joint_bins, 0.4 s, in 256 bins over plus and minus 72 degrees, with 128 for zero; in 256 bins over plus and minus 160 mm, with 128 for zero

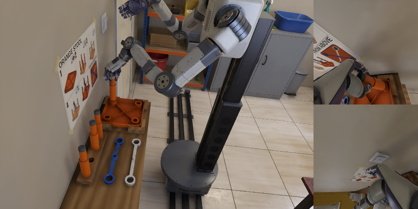R joints 26 32 -12 124 -105 56 -81, 505 -67 544, -3 99 14, 90 8 -43, 96, tips 15 -12 123, 21 106 124, 4 106 125, -13 107 122, -28 104 102. L joints 39 14 -56 90 3 -95 77, 576 73 186, -1 1 -100, -89 -46 0, 19, tips 16 -30 124, 23 -65 125, 5 -64 124, -10 -40 58, -21 -40 53. Torso joints 887. Base. Camera 347 1073 839, -2 -78 -62, -99 -5 10

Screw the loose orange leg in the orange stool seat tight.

128 128 128 128 128 128 128 255 128 128 128 128 128 128 128 128 128 128 128 128 128 128 128 136 152 120 133 175 181 55 11 127 129 128 128 128 128 128 127 128 127 127 127 128 128 128 127 128 128 128
